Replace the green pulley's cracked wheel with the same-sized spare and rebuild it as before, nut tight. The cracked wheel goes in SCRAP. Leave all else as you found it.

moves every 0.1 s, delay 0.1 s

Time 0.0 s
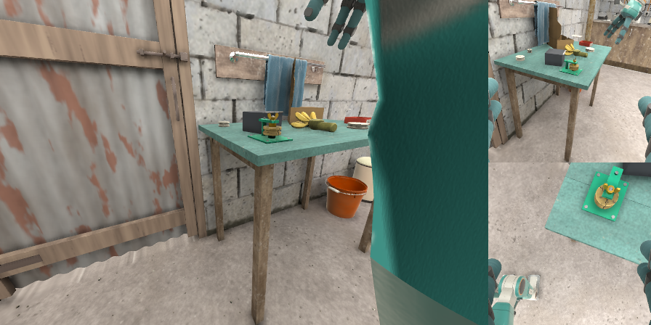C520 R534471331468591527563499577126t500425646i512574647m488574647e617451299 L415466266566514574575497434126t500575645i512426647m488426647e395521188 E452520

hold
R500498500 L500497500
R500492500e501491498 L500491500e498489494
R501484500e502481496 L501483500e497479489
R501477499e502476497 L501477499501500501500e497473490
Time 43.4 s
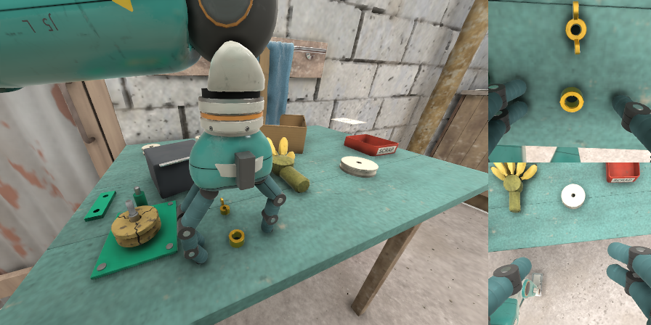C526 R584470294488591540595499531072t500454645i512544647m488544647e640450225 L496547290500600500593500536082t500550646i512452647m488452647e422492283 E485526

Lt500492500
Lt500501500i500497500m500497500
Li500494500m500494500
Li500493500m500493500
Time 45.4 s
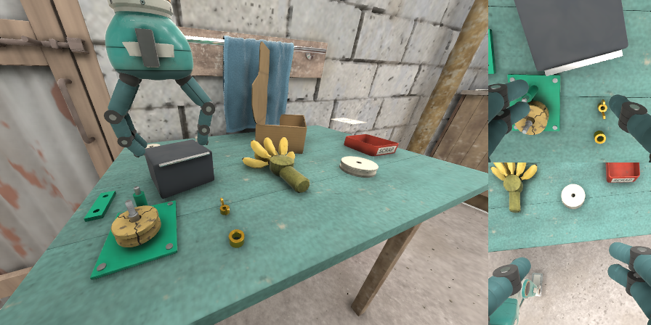C526 R584470294488591540595499531074t500454645i512545647m488545647e640450225 L469520314496599513594499534076t500547646i512454647m488454646e402473279 E485526

L463501539505501502500
L464501541505501502500
L466500542505500502500
L468500544505500502500
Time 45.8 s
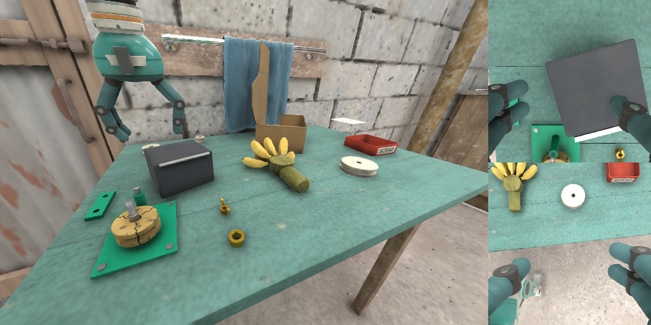C526 R584470294488591540595499531074t500454645i512545647m488545647e640450225 L452520331494598519595499532076t500547646i512454647m488454646e397471275 E485526

L469501545505501502500
L470504545505501502500
L471509544505501502500
L473516542506501502500
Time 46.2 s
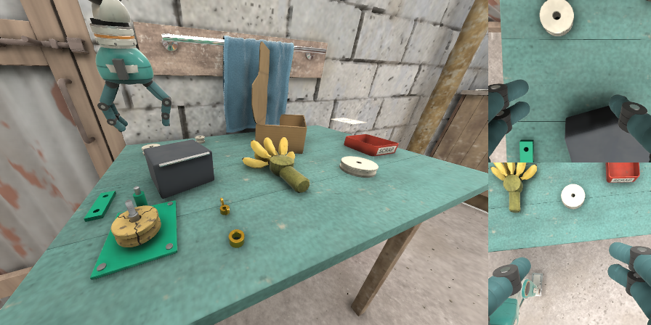C526 R584470294488591540595499531074t500454645i512545647m488545647e640450225 L437521353491596526595500532076t500547646i512454647m488454646e400471277 E485526

L476523539506501502500
L480525531505500502500
L486522522504500501500
L493514512
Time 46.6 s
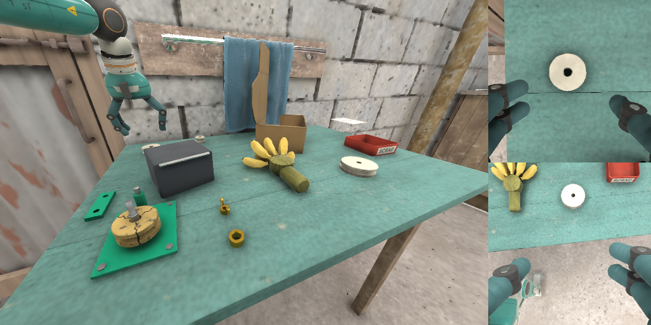C526 R584470294488591540595499531074t500454645i512545647m488545647e640450225 L428529367489594532595500531076t500547646i512454647m488454646e405474280 E485526

L498506504
hold
hold
hold
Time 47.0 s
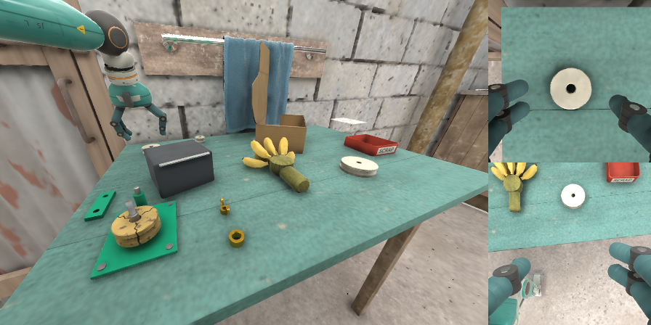C526 R584470294488591540595499531074t500454645i512545647m488545647e640450225 L426533371489593534595500531076t500547646i512454647m488454646e406476281 E485526

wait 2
R501501501500501501500 L500500500
R502503501500502502500e500504499
R503504502500502502500e501507500
R504505502500502503500e501510500
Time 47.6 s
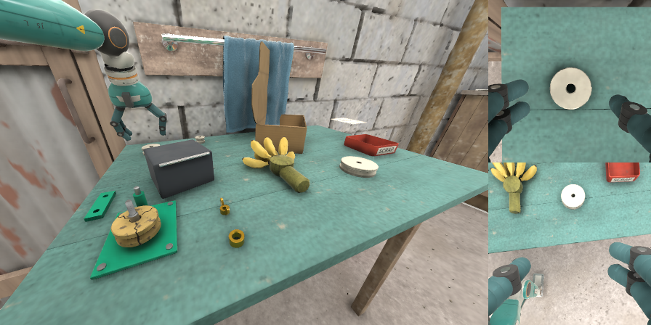C526 R585470294487591540596500530074t500454645i512545647m488545647e640450224 L426533371489593534595500531076t500547646i512454647m488454646e406476280 E485526

R504506503500503504500e501512501
R504507504500503504500e502514501
R504508505499503505500e502515502
R504510505499504506500e502518501
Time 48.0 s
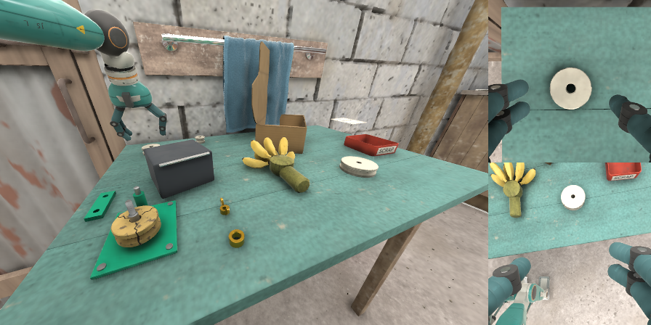C526 R586473296483590541596506526074t500454645i512545647m488545647e641457225 L426533371489593534595500531076t500547646i512454647m488454646e406476280 E485526

R504511505499504506500e501518502
R503513506499504507500e501522503
R502515508499504508500e500523504
R500516509498504508500e501526506
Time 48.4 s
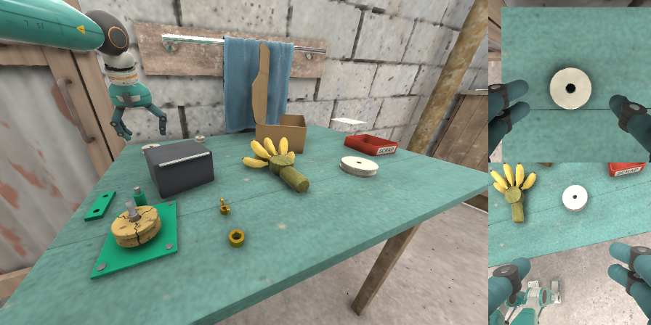C526 R588477298478589540597515520074t500454645i512545647m488545647e642464225 L426533371489593534595500531076t500547646i512454647m488454646e406476280 E485526

R499517509498504508500e500527509
R496519510498503509500e498528508
R494521511497503510500e497530510
R490522512497502510500e495530514
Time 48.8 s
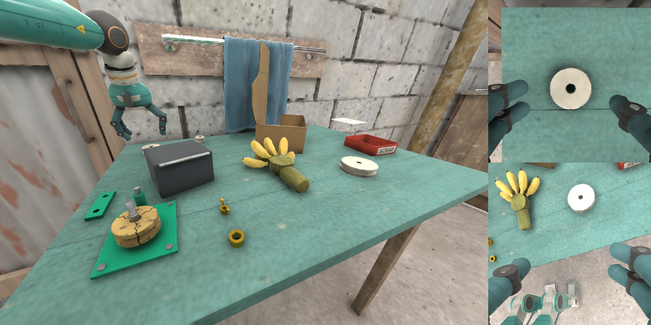C526 R587485302468586539595528515074t500454645i512545647m488545647e641475228 L426533371489593534595500531076t500547646i512454647m488454646e406476280 E485526

R487522513497501509500e494532517
R482522514496500510500e492533521
R478523515496499510500e490534523
R473522515496498510500e488531524
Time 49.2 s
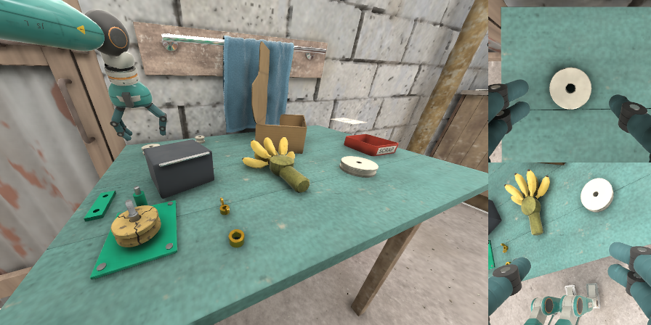C526 R580495307456583535590543511074t500454645i512545647m488545647e639489236 L426533371489593534595500531076t500547646i512454647m488454646e406476281 E485526

R468521514495497509500e486532527
R464519514496496509500e483530530
R459518514496495508500e481528532
R455516512496494507500e478526535
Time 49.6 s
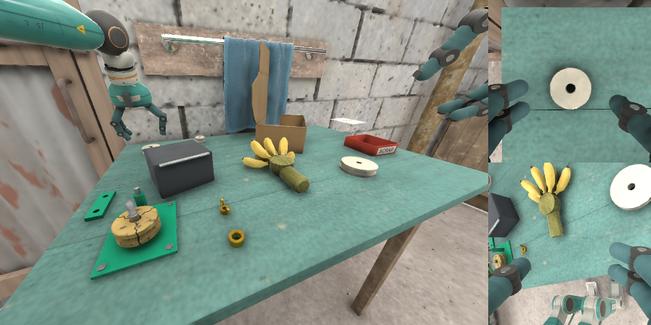C526 R566504313443578527582556512074t500454645i512545647m488545647e632503247 L426533371489593534595500531076t500547646i512454647m488454646e406476280 E485526

R451513510496492506500e475523537
R448512507496491506500e472519538
R445509505497490505500e471516538
R443506502498489503500e469513539
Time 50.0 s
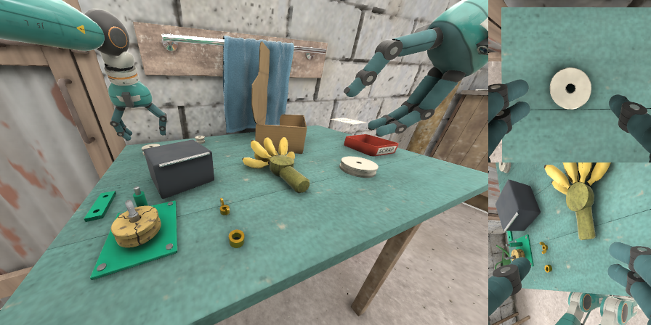C526 R545510317433573515574565517074t500454645i512545647m488545647e622512263 L426533371489593534595500531076t500547646i512454647m488454646e406476280 E485526

R442503498499489502500e467508540
R443502494499489500500e466504539
R443501491500488499500
R445500488502487498500
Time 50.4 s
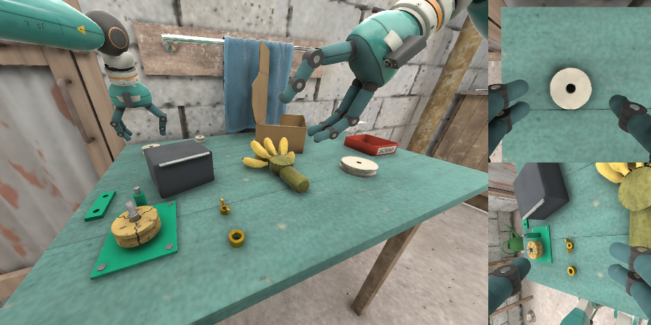C526 R520511316430572502569567527074t500454645i512545647m488545647e608516281 L426533371489593534595500531076t500547646i512454647m488454646e406476280 E485526

R448500485502487497500
R451499482503488496500e465489533
R454499481505488495500e466485531
R458500480506488495500e465483529
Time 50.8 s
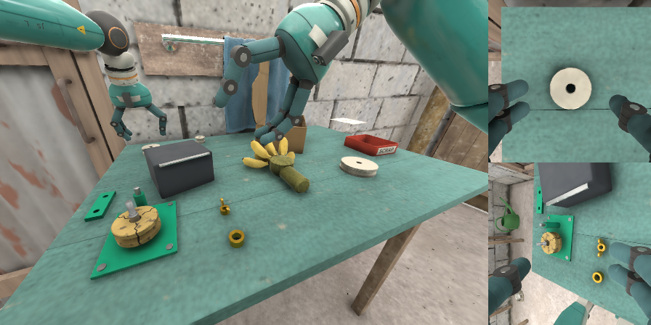C526 R497511310434575491566562542074t500454645i512545647m488545647e592513296 L426533371489593534595500531076t500547646i512454647m488454646e406476280 E485526

R463502479506489494500e466482526
R467503479507490493500e467480524
R471503480508491493500e468477521
R474505481508491493500e469477518
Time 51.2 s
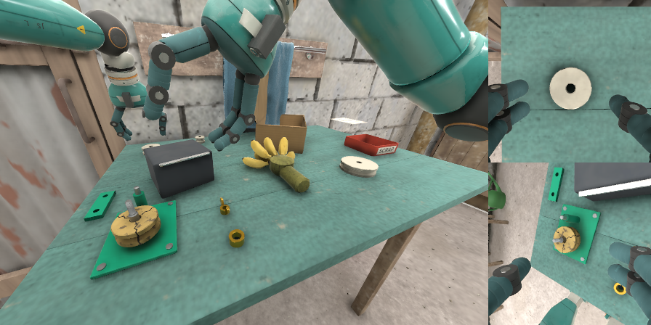C526 R481512301444582488563551559074t500454645i512545647m488545647e577505308 L426533371489593534595500531076t500547646i512454647m488454646e406476280 E485526

R478506483509492493500e471476515
R482506485509492493500e473476513
R486506488509493493500e475476511
R488507490509494493500e477477510
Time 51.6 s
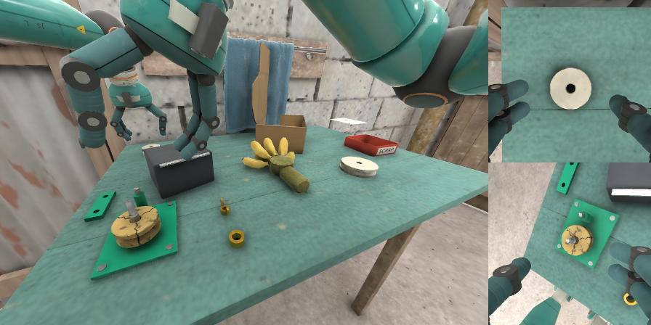C526 R472515293454589493559536572074t500454645i512545647m488545647e564495315 L426533371489593534595500531076t500547646i512454647m488454646e406476280 E485526

R490507492509495494500e479477508
R492507494509495495500e481478506
R495506495509496495500e483480504
R496506497508497495500e485482503
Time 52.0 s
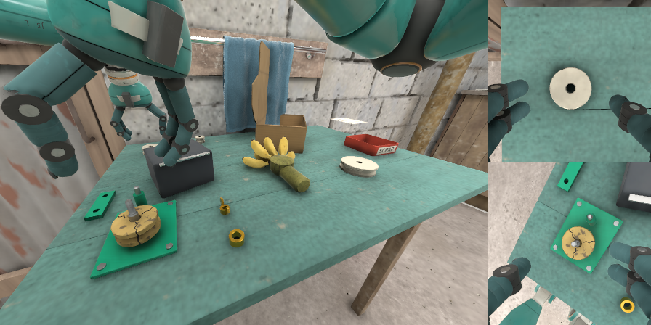C526 R467518290463593502555520581074t500454645i512545647m488545647e554485319 L426533371489593534595500531076t500547646i512454647m488454646e406476281 E485526

R497505498507497496500e487483502
R498505499506497496500e489486502
R498503500506498497500e490488501
R499503501505498497500
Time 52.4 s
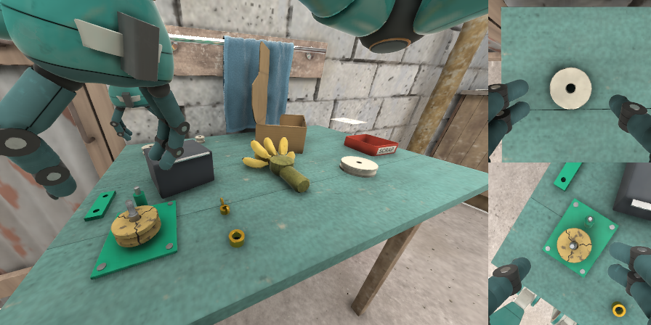C526 R466521289469594511552507585074t500454645i512545647m488545647e548478320 L426533371489593534595500531076t500547646i512454647m488454646e406476281 E485526

R499502501503499498500e495492500
R499502501502499499500
hold
hold
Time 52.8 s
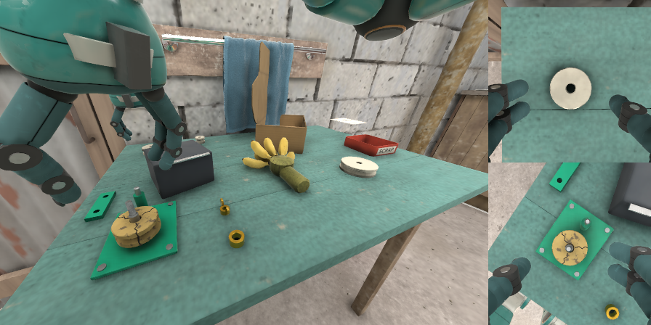C526 R466522290472595516551500586074t500454645i512545647m488545647e546475320 L426533371489593534595500531076t500547646i512454647m488454646e406476280 E485526

hold
R497508500500504500500 L500507504
R495517501500507500500 L500515507
R494525502500507499500 L500523506
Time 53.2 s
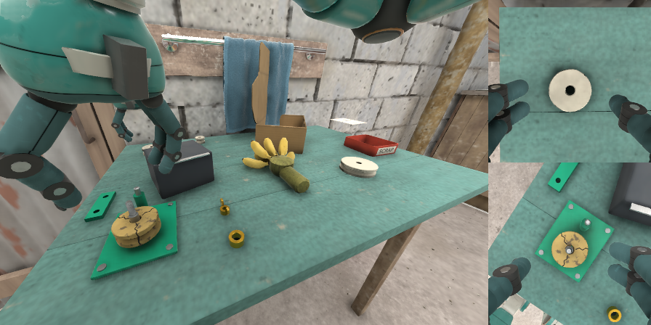C526 R465526290473595518555500584074t500454645i512545647m488545647e544477319 L426536372490593534595499531076t500547646i512454647m488454646e409477281 E485526

R495528503500506500500e495513497 L499525504
R497529501500504500500e498515497 L499522502
R499527500e501516497 L499515501
R500522500 L501506500
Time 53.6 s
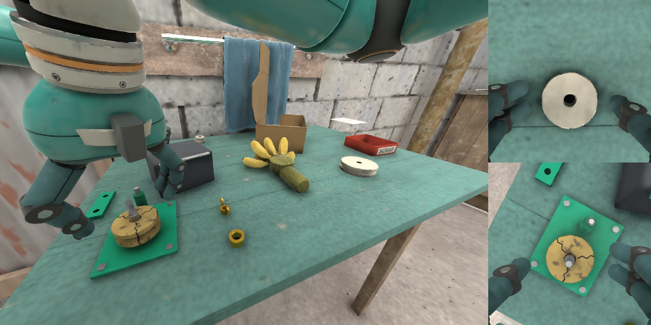C526 R463536290474595519560500580074t500454645i512545647m488545647e543482318 L425544373490593534595500531076t500547646i512454647m488454646e411481282 E485526

R501515500 L500502499
R500508500
hold
hold
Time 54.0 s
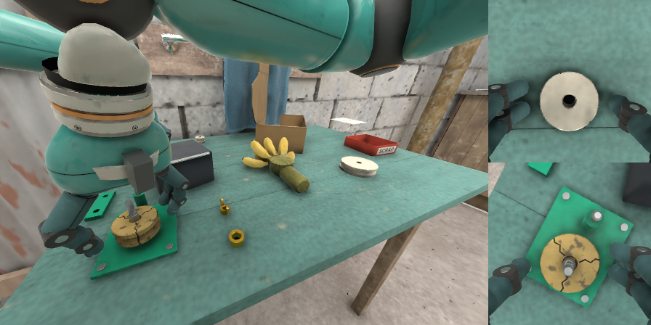C526 R463542290474595519559500580074t500454645i512545647m488545647e543486317 L426546373489593534595500531076t500547646i512454647m488454646e411482282 E485526

hold
Rt500505500i500495500m500495500 Lt500497500i500505500m500505500
hold
Rt500505500i500495500m500495500 Lt500497500i500505500m500505500
Rt500505500i500495500m500495500 Lt500496500i500505500m500505500
Rt500505500i500495500m500495500 Lt500496500i500505500m500505500
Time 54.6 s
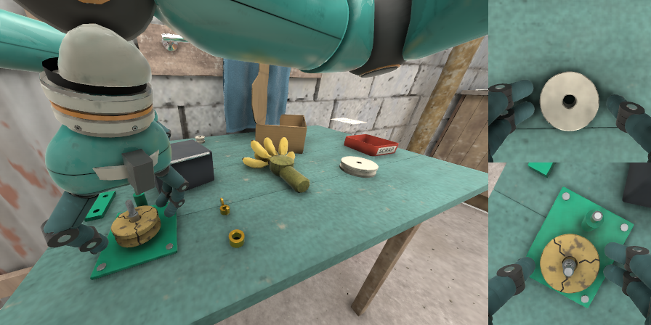C526 R463542290474595519559500580064t500459645i512540647m488540647e543486317 L426546373489593534595499531068t500544646i512459647m488459646e411482282 E485526

Rt500505500i500495500m500495500 Lt500496500i500505500m500505500
Rt500505500i500495500m500495500 Lt500495500i500505500m500505500
Rt500505500i500495500m500495500 Lt500495500i500505500m500505500
Rt500505500i500495500m500495500 Lt500495500i500505500m500505500
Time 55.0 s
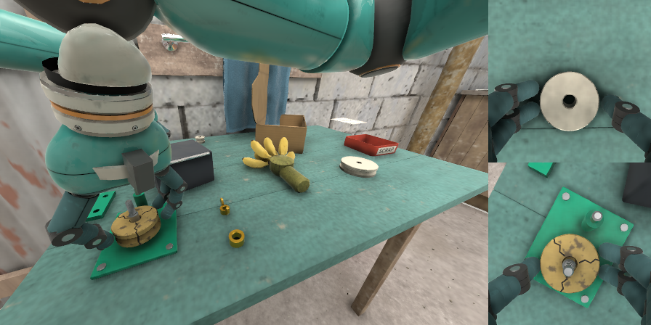C526 R463542290474595519559500580052t500465646i512534647m488534647e543486317 L425546373489593534595499531057t500538646i512464647m488464647e411482282 E485526

Rt500501500i500495500m500495500 Lt500495500i500505500m500505500
Ri500499500m500495500 Lt500495500i500505500m500505500
Rt500503499i500498499m500498499 Lt500499500i500501500m500505500
Rt500508498i500496499m500497499 Lt500497499i500502499m500502499
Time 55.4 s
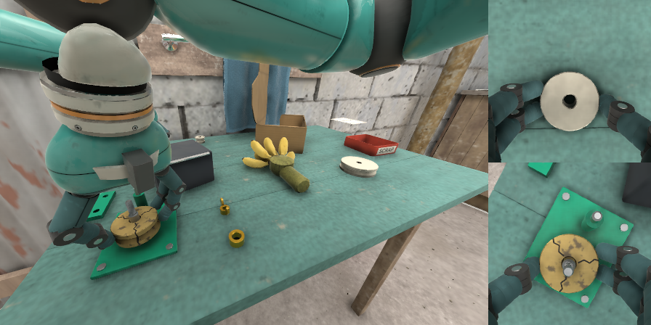C526 R463542290474595519559500580049t500465646i512532647m488530647e543486317 L425546373489593534595499531049t500535646i512468647m488469647e411482282 E485526

Rt500511498i500494499m500495499 Lt500493498i500504499m500503499
Rm500494499 Lt500489498i500507499m500505499
Ri500493499 Lm500506499
Rm500493499 Li500508499m500507499
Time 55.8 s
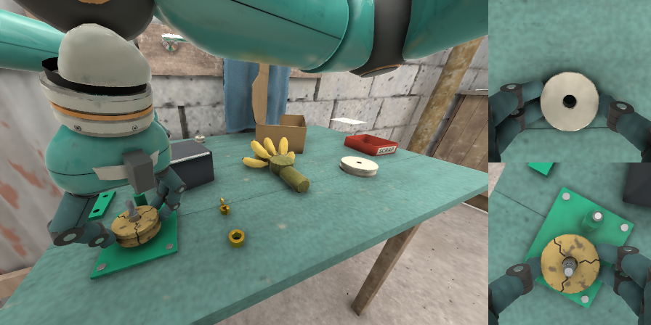C526 R463542290474595519559500580047t500467645i512532647m488531647e543486317 L425546373489593534595499531048t500533645i512468647m488469646e411482282 E485526

hold
hold
R500493500 L500494500
R500485500 L500488500
R500479500 L500483500
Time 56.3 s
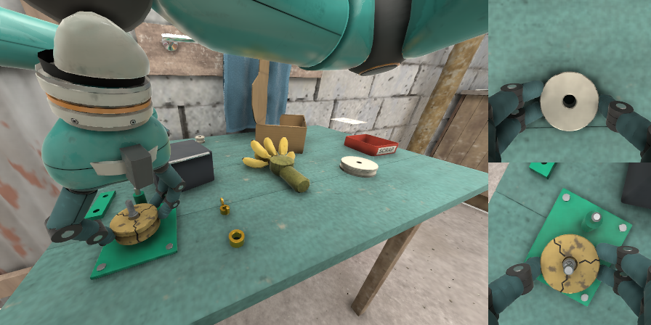C526 R463540290474595519559500580047t500467645i512532647m488531647e543486317 L425544373489593534595500531048t500533645i512469647m488469646e411481282 E485526

R500476500 L501482497
R500473500e497481503 L502476492500499500500
R501472500 L502471486500497500500
R505478502500503500500 L503467482500496500500
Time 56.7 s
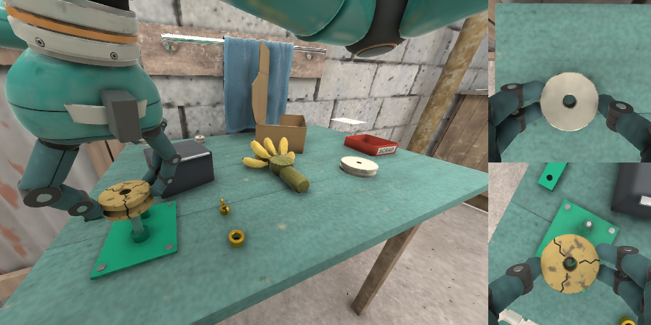C526 R463529290474595519559500580047t500467645i512532647m488531647e542480318 L426535371489593534595500532048t500533645i512469647m488469646e408477281 E485526

R511486507499505499500 L504469478500496500500
R524493516498508499500 L507474474500496500500
R536497523498511499500 L510481470499496500500
R543500527498513499500e547497503 L512488467499497500500
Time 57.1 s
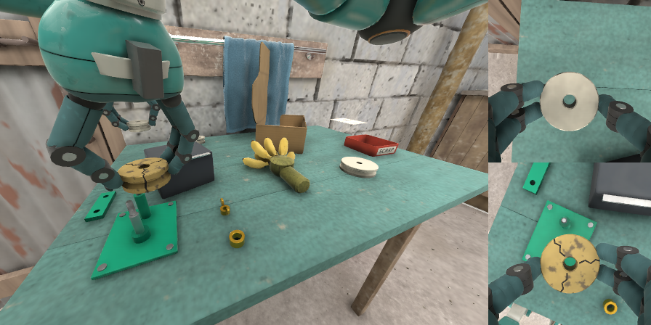C526 R471524295477595520567501574047t500467645i512532647m488531647e548476320 L428523360487593534593500538048t500533645i512469647m488469646e399471277 E485526

R544500529498514499500e549494500 L513493465499497500500
R545500529498514499500e550494496 L513497463499496500500
R545500529499514499500e549494493 L513497464500496500500
R546500529499514498500e548493490 L514499464500497499500
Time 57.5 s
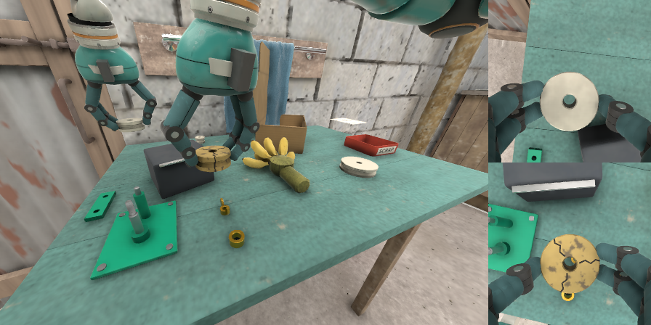C526 R490524308482596521581502559047t500467645i512532647m488531647e569474320 L434520345485593533591500542048t500533645i512469647m488469646e392470272 E485526

R545500529499513499500e546492487 L514499464499497499500
R545500529500513499500e545491484 L515499464499496500500
R545500528500514499500e541490483 L516500464499496500500
R545499529500514499500 L517499466500497500500
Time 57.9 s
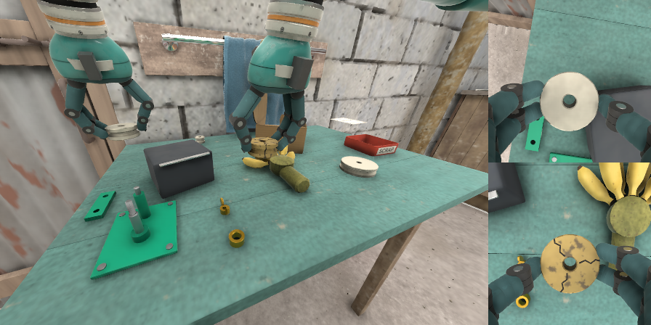C526 R510524320488596524591501542047t500467645i512532647m488531647e589471314 L440519329483593532588500547048t500533645i512469647m488469646e388470268 E485526

R545500528500514499500 L517503467499497500500
R545499529501514499500 L518502468499496500500
R545500529501514499500 L519504468499496500500e506500505
R545500529501514500500 L520504469500496500500e507492507
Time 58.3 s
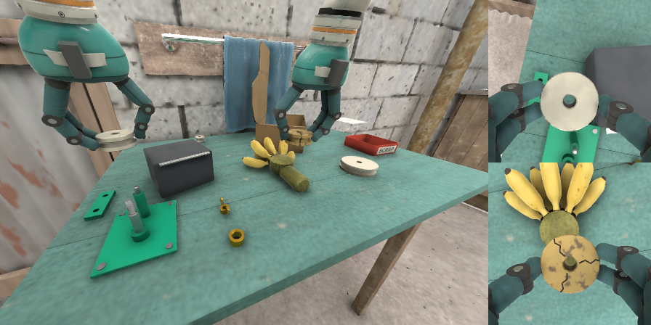C526 R529523333494597526598500521047t500467645i512532647m488531647e605466305 L447519314482593531585500552048t500533645i512469647m488469646e388471269 E485526

R545499528501514500500 L520504470500496500500e510484510
R546500528501513499500 L520505470499496500500e514486512
R546499529502513499500 L520505471499497500500e514488512
R545499529502514499500 L518507474500497499500e515490511
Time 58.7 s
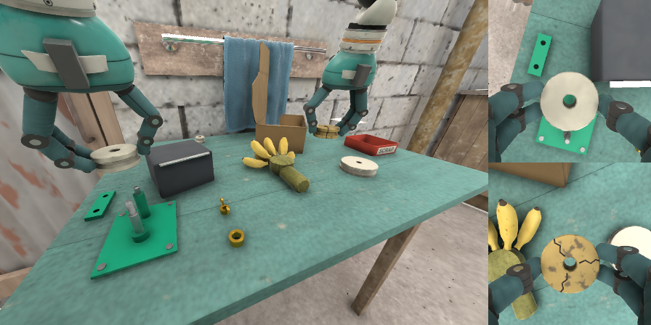C526 R552524347501596528600499499047t500467645i512532647m488531647e617460295 L457522300479593530582500557048t500533645i512469647m488469646e395465274 E485526

R544500528501514500500 L516509478500497499500e515496511
R545500529501514500500 L513508483e516496510
R546500529501514499500 L510507487499499500500e513493508
R545499528501514499500 L506504493e508494504
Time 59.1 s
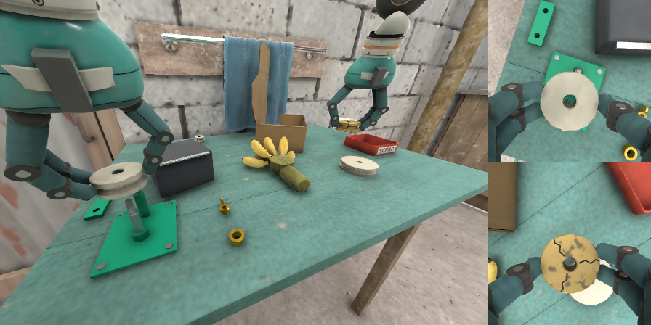C526 R569523358506596528598499480047t500467645i512532647m488531647e619458291 L462525292479593530581499559048t500533645i512469647m488469646e399463277 E485526

R544499528501514500500 L502502498e503498501
R545501529502514500500
R544504528501513499500
R542509527502514499500
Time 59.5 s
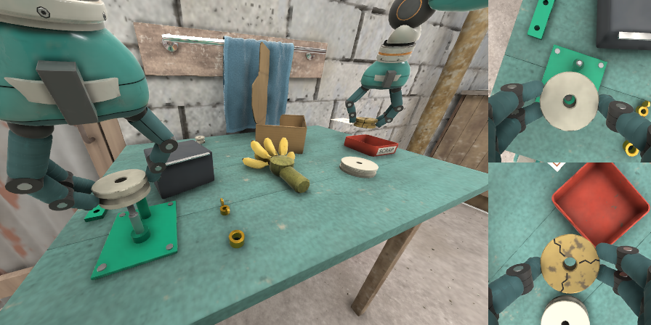C526 R591524372513595527591499458047t500467645i512532647m488531647e619459292 L463526291479593529580500560048t500533645i512469647m488469646e401462278 E485526

R538516524502513499500
R528518518502511499500
R517515511502507499500
R508509505
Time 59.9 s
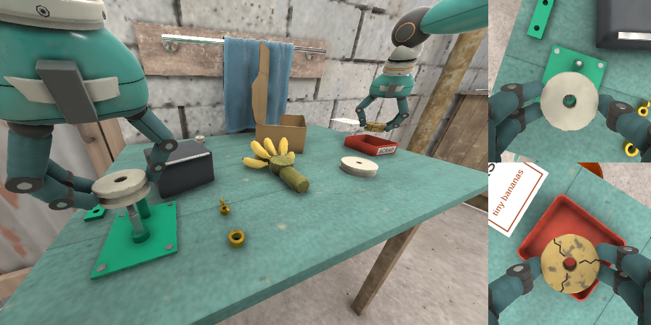C526 R603530380518595526583500445047t500467645i512532647m488531647e617463294 L463526291479593529580500560048t500533645i512469647m488469646e401462278 E485526

R502503501501501500500
hold
hold
R498504503500497500500 L500506499
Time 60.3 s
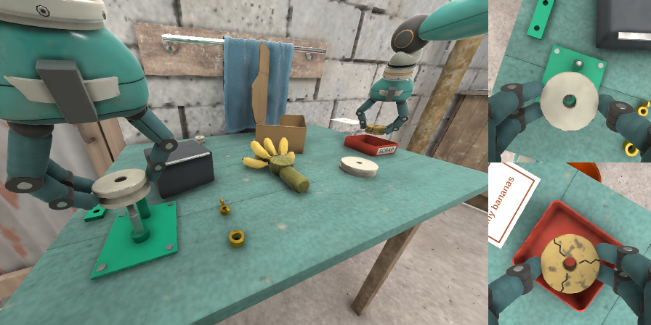C526 R604532381519594527582500443047t500467645i512532647m488531647e617464295 L463526291479593529580500560048t500533645i512469647m488469646e401462278 E485526

R496508507500495500500 L500511498
R496513507500496500500 L500516498
R497516506500497500500 L500519500
R498520503500498500500e495505506 L500523500
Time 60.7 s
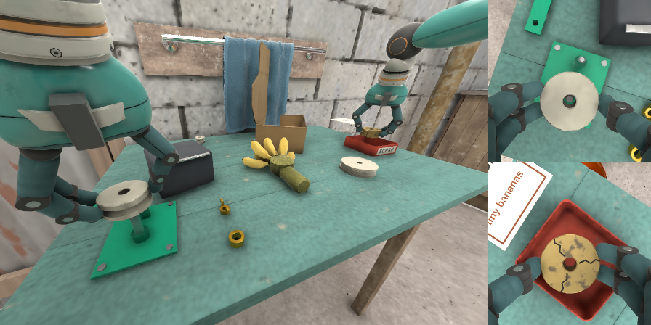C526 R603536383517594528585500448047t500467645i512532647m488531647e616467296 L463531291479593529580500560048t500533645i512469647m488469646e401465279 E485526

R499521501e497506503 L499524500
R500516500 L499521500
R500510500 L500515500
R500505500 L500508499
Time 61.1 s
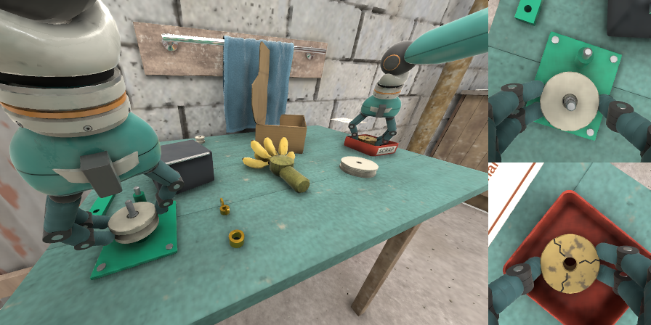C526 R602543384517594528586500449047t500467645i512532647m488531647e614469298 L463540291479593529580500560047t500533646i512469647m488469646e402472278 E485526

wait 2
L500501500
R500500500
R500503500
R500505500
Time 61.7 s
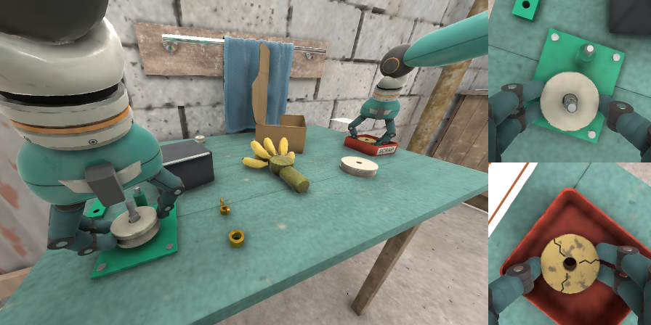C526 R602544384517594528586500449047t500467645i512532647m488531647e614470298 L463541291479593529580500560047t500533645i512469647m488469646e402473278 E485526

R500504500
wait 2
Rt500505499i500497499m500497499 Lt500495499i500504499m500503499
Rt500501500i500499500m500499500 Lt500499500i500501500m500501500
Rt500498500i500502500m500502500 Lt500502500i500498500m500498500
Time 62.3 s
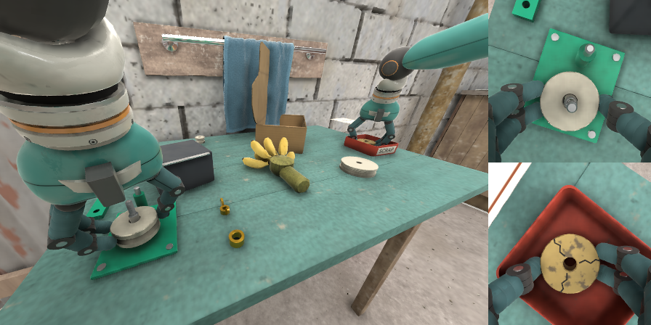C526 R602546384517594528586500449048t500467645i512532646m488531646e614471298 L463541291479593529580500560049t500534646i512468647m488469646e402473278 E485526

Rt500497500i500503500m500503500 Lt500503500i500497500m500497500
Rt500496500i500504500m500504500 Lt500504500i500496500m500496500
Rt500496500i500505500m500506500 Lt500507500i500492500m500492500
hold
Ri500502500m500503500
